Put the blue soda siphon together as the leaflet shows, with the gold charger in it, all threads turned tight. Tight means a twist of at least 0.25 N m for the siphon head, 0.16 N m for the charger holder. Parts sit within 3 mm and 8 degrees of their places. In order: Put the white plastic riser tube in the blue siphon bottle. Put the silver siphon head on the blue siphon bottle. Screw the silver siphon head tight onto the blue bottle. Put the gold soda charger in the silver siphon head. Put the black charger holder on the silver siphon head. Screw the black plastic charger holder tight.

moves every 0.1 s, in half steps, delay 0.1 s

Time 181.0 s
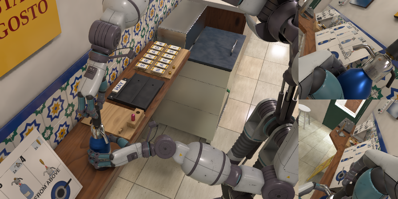C542 R459677434500600500448499415022t522534653i534576655m508577655e517596557 L460728434415520549550501587069t522488653i530399654m506398654e628746407

R499502502501556502500e515450469
R499502502501556502500e499498483
R498502501501558502500e488526490
R498502501500568500500e480544482
R498502501502586501500e483528451
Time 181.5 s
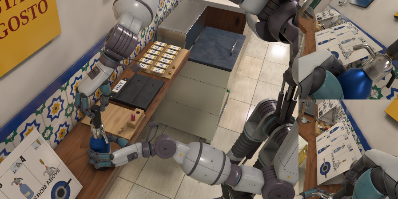C542 R459677434499600500411499454022t522534653i534576655m508578655e519588551 L460728434415520549550501587069t522488653i530399654m506398654e628746407

R498502499502598501500
R499502498504608501500e498488389
R498502499504614501500
R500502500506614502500e505510373
R501502502506614500500
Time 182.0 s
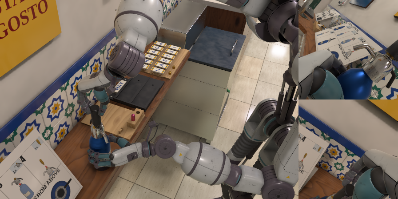C542 R458677434500600499413500549022t522534653i534576655m508577655e516591530 L460728434415520549550501587069t522488653i530399654m506398654e627746407

R501502502504614499500e506540383
R502502499504612499500e499566400
R502502499504610499500e496592418
R502504501502596499500e507564425
R501502502502556499500 Lm500509499
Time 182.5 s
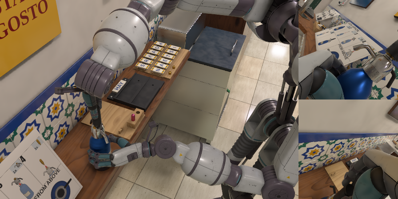C542 R459677435499600500498500600022t522534653i534576655m508577655e517605503 L460728433415520549550501587069t522488653i530399654m506398654e628746407

hold
hold
R502502501501500498500
hold
Rt501510497i499495498m500495498
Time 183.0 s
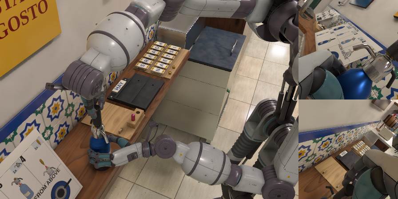C542 R459677435500600501514499599022t522534653i534576655m508577655e518608497 L460728434415520549550501587069t521488653i530399654m506397654e628746407

Rt500503500i500499500m500499500
R501502498500490500500t500499500i500501500m500501500
R498502499500450500500e487492538
R496500501501408498500i500501500m500501500
R498498501500390500500t499500500i500502500m500502500
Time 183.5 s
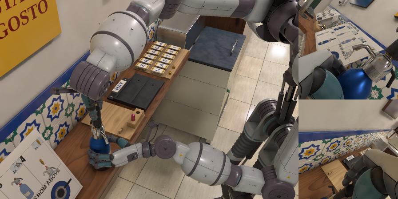C542 R459678434501600501488499599026t522531654i534577655m508579655e517607501 L460728433415520549550501587069t522488653i530399654m506398654e628746407

R501496502498388499500t499498500i500504500m500504500
R504498501498388499500t499495500i500509500m500508500
R502500501498388499500t499495499
R500498500498388499500
R500500500496390499500t500501500e501500623
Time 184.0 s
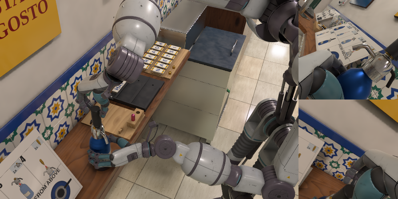C542 R459678434500600503408499539040t522526653i534586655m508587655e514599527 L460728433415520549550501587069t522488653i530399654m506397654e628746407

R502498501494394498500t500503500m501500499
R502498501496400499500e506522604
R500498500496412499500
R500498500494422498500
R500502500496428499500e500532550
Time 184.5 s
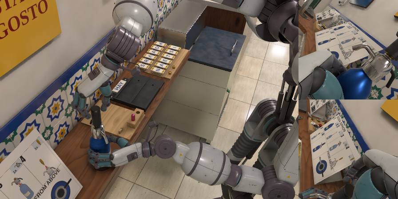C542 R459677434498600502413500450038t522529653i534587655m509587654e514602553 L460728433415520549550501587069t522488653i529399654m506397654e628746407

R500500500496432499500
R498498499497436497500
R498496499497436497500
R498498499498436499500t500501500i500498500m500499500e491578504
R499498498498432499500t500504500i500495500m500496500e489612488
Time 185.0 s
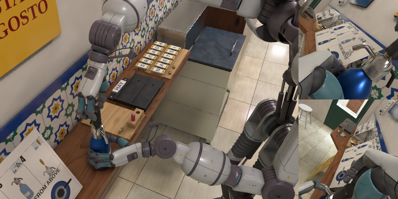C542 R459677434498600500460500409038t522529653i534587655m509587654e513613561 L460728433415520549550501587069t522488653i529399654m506397654e628746407

R499500498499430498500t500504500i500495500e488630468
R498502501499434498500t500504500i500496500m500496500e491616450
R500502500499458498500t499500500i500499500m500501500e497574460
R500500500501490498500t500502500i499499500m499500500e499534483
R500500500502528499500t500507498i499497499m499497499
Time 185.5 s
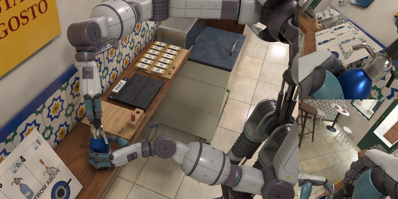C542 R459677434499600498509499400030t521532653i534581655m509583654e511640554 L460728433415520549550501587069t522488653i529399654m506398654e628746407

R500502500501558498500t501513497i499494498m500494498
R500498500499570502500
R500498500499572502500t502511497i499493498m500496499e506452537
R502498499498572501500
R501498498498572501500t503511498e502458509
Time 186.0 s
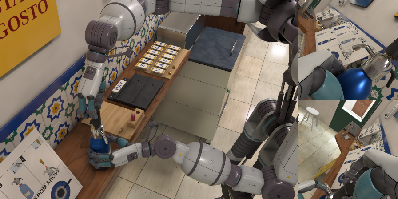C542 R459678434499600500455500411023t520536652i533580654m509579653e512635561 L460728433415520549550501587069t522487653i529399654m506397654e628746407

R501498498499572502500t503510498
R500498500501576502500
R501498498501580502500t503509498i499494499e493476459
R499498498502588501500t502508499m500498500
R499498498502598501500i499495499e488480418
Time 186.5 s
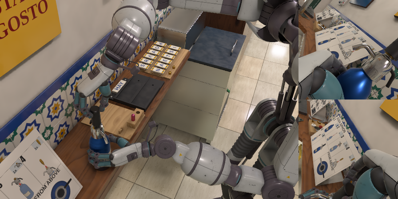C542 R459678434499600500410499456023t521536652i533580654m509579653e512627558 L460728434415520549550501587069t522487653i529399654m506397654e628746407

R498500499501606502500t502506499i500496499m500499500
R498498499504612501500t503505499i500497499m500501500e492492383
R501500498504616499500t503503499i500498499e497472370
R502502499506618500500t503502500i499499500e510430363
R502502501506618500500t502501500m500501501e523406361
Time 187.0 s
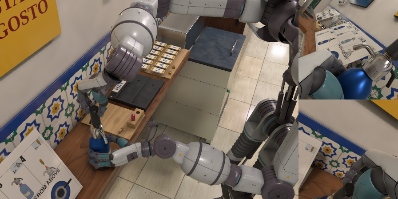C542 R459678434500600499415501552024t521535653i534579654m509579654e510623532 L459728434415520549550501587069t522487653i530399654m506397654e627746407

R500498500506618500500t502505499i499498500m500499500e533418362
R500498500504596499500t501503500i500499500m500499500e526466393
R498496499504548499500t500501500i501500500
R497498503502490499500t500499500i500501500m500501500
R499498504501432498500
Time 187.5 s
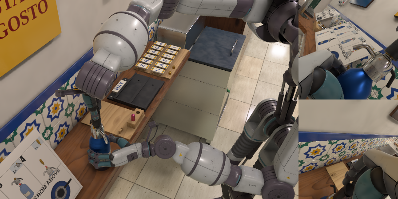C542 R459678434500600501486499599026t521533653i534579655m509579654e516609504 L460728433415520549550501587069t522488653i530399654m506397654e627746407

R501498504500396500500t501499500i500502500m500502500e494452588
R502498501500384500500i500502500m500502500
R502498501498382499500t499498500i500504500m500504500e498464618
R502502501499382498500t498498499
R502500501499384498500t498498499e500494625
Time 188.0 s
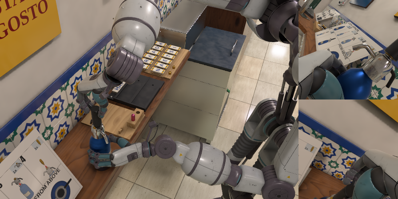C542 R458678434499600502409498542034t522529654i533583655m509583654e514600526 L460728433415520549550501587069t522488653i530399654m506397654e628746407

R502500501496390499500
R502498501494400498500e505522605
R502498501496412499500t500501500i500502500m500501500e509510579
R501498498496422499500
R501502498497428497500m500502500e501528548
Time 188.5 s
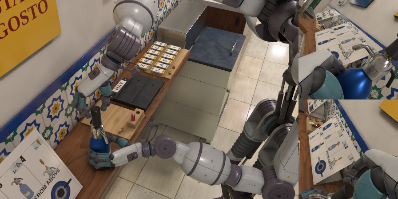C542 R459677434498600502412499452036t521529653i533585655m509585654e515600553 L460728434415520549550501587069t522487653i529399654m506397654e628746407

R498500499497432497500
R500498500496436499500
R500500500496438499500
R499500498497438497500t500501500i500498500m500499500e490574507
R499500498499434498500t500504500i500495500m500496500e487608494
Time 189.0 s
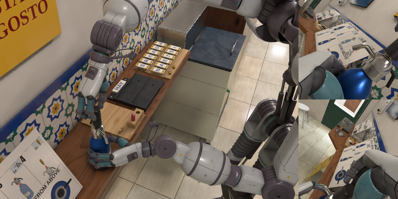C542 R459677434498600500457499410037t521529653i533586655m509587654e514611561 L460728433415520549550501587069t522488653i530399654m506397654e628746407

R500500500499430498500i500495500e486628475
R500500500499430498500t500504501m500496501e490622456
R498502499499450498500t500499500i500499500m500501500e494586455
Rt500503499i500498499m500500499e499544473
R501500498502518499500t501510498i500495499m500495499
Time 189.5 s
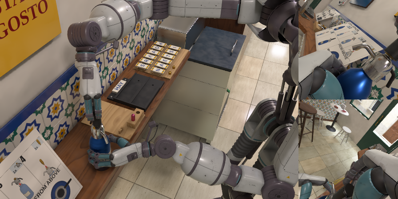C542 R459678434499600498509498400030t521532653i533581655m509583654e511638555 L460728433415520549550501587069t522488653i530399654m506398654e628746407

R502500501502552501500t501514497i499492498m500492498
R501500502500568500500
R501500502498572501500e506464537
R501500498498570501500t502510498i499494499m500498499e503450526
R499498498499568502500t502508498
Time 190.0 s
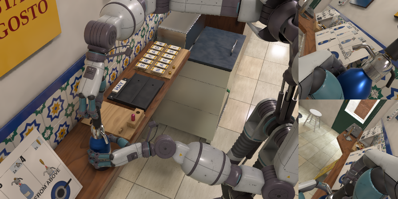C542 R459678434499600500458499409024t520535653i533579654m509579653e513635561 L460728433415520549550501587069t522487653i529399654m506397654e628746407

R501500498500570500500t502507499i500495499m500499500
R500500500499574502500t502506499i500496499
R500500500501578502500t502505499i499497499m500500501e493472465
R498500499502584501500t502503499m500501500
R499500498502594501500t502502500i499498500m500501500e488478426
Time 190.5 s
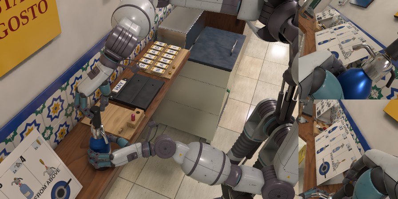C542 R459678434499600500409499458025t520534653i534579655m509580654e512626559 L460728434415520549550501587069t522487653i529399654m506397654e628746407

R499500498502602501500t502502500
R498500499504610501500t502504500e490488387
R500502500504616501500e497486372
R501502498506616500500t502504499e507450365
R502504499507616498500t502502499i500499499e519414358
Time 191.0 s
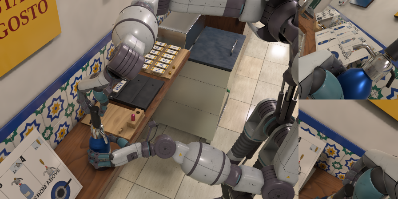C542 R459678434500600499416500554026t521533653i533579655m509580654e510622535 L460728434415520549550501587069t522488653i529399654m506397654e627746407

R502502501506618500500e532410357
R499498502504610499500t501501500e531452376
R500494500502570499500t500501500i500500501
R499496502502526499500i500501501
Rt499500500i500501500m500501500e500510494
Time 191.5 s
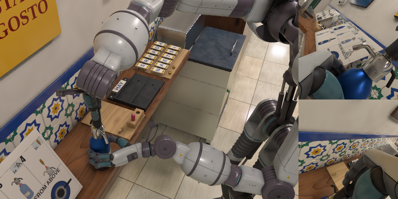C542 R459678434500600500487500599027t521532653i533579655m509580654e516608505 L460728433415520549550501587069t522488653i530399654m506398654e628746407

Rt500499500i500502500m500502500
Rt500499500m500502500
Rt500497500i500504500m500504500
Rt500497500i500504500m500504500
hold
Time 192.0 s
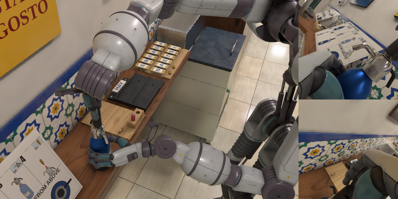C542 R459678434500600501487499599032t520529653i533581655m509583654e516609504 L460728433415520549550501587069t522488653i530399654m506398654e628746407

R500502500500488500500t501500500i500504500e503486505
R499502498500448500500t501501500m500501500e503450532
R500498500500408500500
R501500504501390498500
R501500504499386498500t500501500
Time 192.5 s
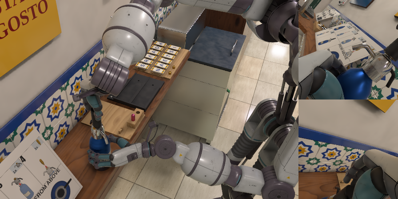C542 R458678434500600502452498588038t521528653i533587655m509586654e516601511 L460728433415520549550501587069t522488653i530399654m506398654e628746407

R499498502496386499500
R501500498496388499500e500490625
R502500499496390499500
R502498499496394499500e503514613
R501500502496406499500
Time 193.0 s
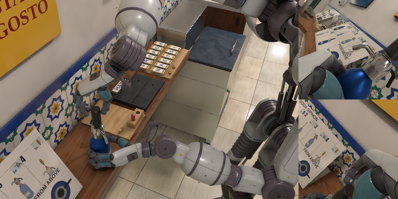C542 R459678434499600502400499491037t521529653i533587655m509586654e514597541 L460728433415520549550501587069t522488653i529399654m506397654e628746407

R499498502496418499500
R498498499496424499500e504532559
R498500499496430499500
R500498500496436499500
R499502502497438497500
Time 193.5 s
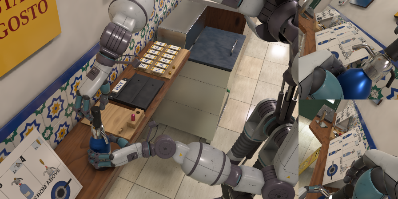C542 R459678434497600501433499426037t521529653i533587655m509586654e515604559 L460728433415520549550501587069t522488653i529399654m506397654e628746407

R498500499497438497500t500504500i500496500m500498501e490570514
R498500499499436498500t500505500i500494500m500496501e487604503
R498500499499434498500t500505500m500495500e487626486
R498500501499438498500t500502499i500499499m500499499e490618470
R498502501499462498500t500506498i500499499m500499498e495578474
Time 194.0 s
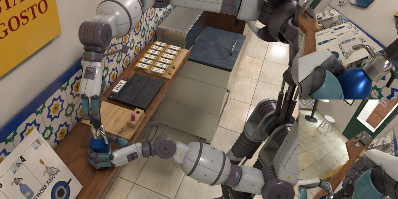C542 R459677434498600500481499402029t521533653i533582655m509583655e512627560 L460728433415520549550501587069t522487653i530399654m506397654e628746407

R500504500501492498500t501510498i500497499m500497499
R500498500500528500500t501512497i499496499m500496499
R500500500500556500500i499495499m500495499
R500500500500568500500t501511498i499494499m500494499
R500500500500570500500e503484518
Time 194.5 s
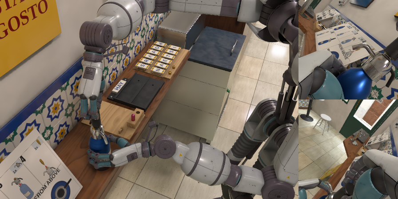C542 R459678434499600500470500405024t521537652i533580654m509581654e512634560 L460728433415520549550501587069t522487653i529399654m506397655e628746407

R500500500500572500500
R498500499499574502500t501510497i500496499m499496498
R498500499499576502500t501506499i500498500m499498499
R500500500499580502500t501504499i500499500m500499499
R500500500502584501500m500499500e491478445
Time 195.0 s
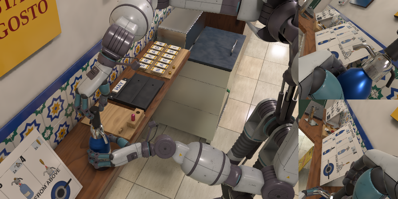C542 R459678434499600499416499446024t521536653i534580654m509581654e512628561 L460728434415520549550501587069t522487653i530399654m506397655e627746407

R498500499502596501500t502503500
R496500499504608501500m500499500e489484399
R498502499504612501500t502503500i499499500
R501502498504612499500t502502499i499500500m500501500e498478375
R502506499504612499500e508432369
